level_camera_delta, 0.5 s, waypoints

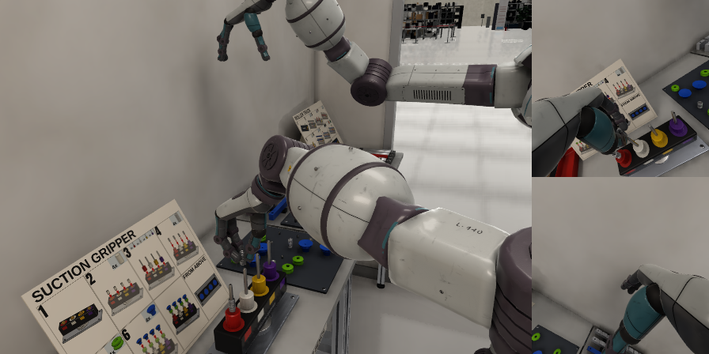R -70 88 1226, 0 100 0, -91 0 42, 119, tips 21 -14 152, 30 130 154, 6 130 155. L -64 453 733, 0 100 0, 91 -1 -41, 3, tips 22 -48 153, 34 -72 154, 9 -70 154. Base. Camera 670, -1 36 93, 100 4 0

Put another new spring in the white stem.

R500501500 L501522499500500500497t501493497i499505498m500503499 B500500500
